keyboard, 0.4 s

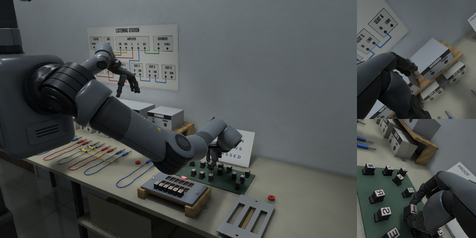R 138 540 1014, -8 98 15, -17 -16 97, 6, tips 16 30 123, 25 61 125, 6 44 70, -13 40 61. L -248 262 1218, 0 100 0, -61 0 -79, 96, tips 17 13 122, 29 -106 123, 6 -107 125, -18 -107 121. Base. Camera 607, 0 31 95, 100 1 0

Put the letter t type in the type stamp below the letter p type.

R> a25 r25 s33 k2 q20 l1 x6 middle 0 0 -2 ring 0 1 -1
